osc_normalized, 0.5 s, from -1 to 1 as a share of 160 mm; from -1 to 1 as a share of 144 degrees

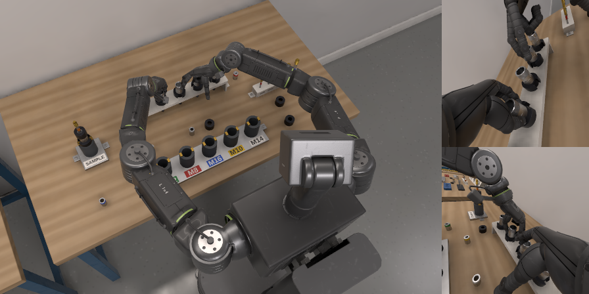R 620 -26 166, -27 36 -89, 82 57 -2, 81, tips 13 -11 103, 20 89 104, 5 90 105, -8 34 56, -18 32 51. L 698 78 106, 0 0 -100, -71 71 0, 19, tips 12 -24 104, 21 -55 105, 5 -56 105, -9 -36 47, -18 -35 43. Base. Camera -85 323 1284, 38 -26 -89, -48 -87 5

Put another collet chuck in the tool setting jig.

[0.336, -0.212, 0.208, -0.100, -0.072, -0.019, -1.00, 0.000, 0.000, 0.000, 0.000, 0.000, 0.000, 0.000, 0.000, 0.000, 0.000, 0.000, 0.000, 0.000, 0.000, 0.000, 0.000, 0.000, 0.000, 0.000, 0.000, 0.000, 0.89, 0.006, -0.003, -0.001, -0.004, 0.007, -0.006, 0.000, 0.000, 0.000, 0.000, 0.000, 0.000, 0.000, 0.000, 0.000, 0.000, 0.000, 0.000]
